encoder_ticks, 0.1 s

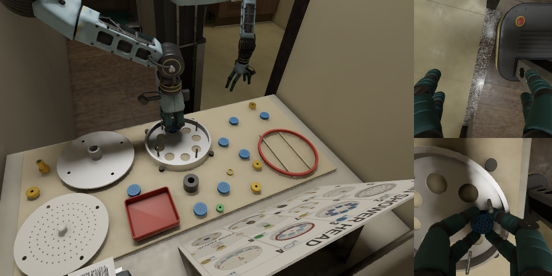R joints 57 76 -105 131 49 -63 -96, 269 -263 838, 0 0 -100, -96 28 -1, 8, tips 20 -12 131, 19 13 131, -19 10 131, -19 -11 131. L joints -61 32 -13 98 5 -32 120, -1 309 640, 0 0 -100, 0 -100 0, 112, tips 19 66 131, 19 -66 131, -19 -66 131, -19 66 131. Torso joints 782. Base. Camera 743 -527 1358, -52 45 -73, 59 80 8
2699,2911,854,3543,2607,1331,951,8,20,-12,131,19,13,131,-19,10,131,-19,-11,131,1355,2415,1895,3162,2109,1679,3414,112,19,66,131,19,-66,131,-19,-66,131,-19,66,131,782,0,0,2048

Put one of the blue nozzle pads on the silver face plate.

2693,2904,851,3537,2599,1336,956,5,18,-10,131,19,11,131,-19,10,130,-19,-10,131,1355,2415,1895,3162,2109,1679,3414,112,19,66,131,19,-66,131,-19,-66,131,-19,66,131,782,0,0,2048
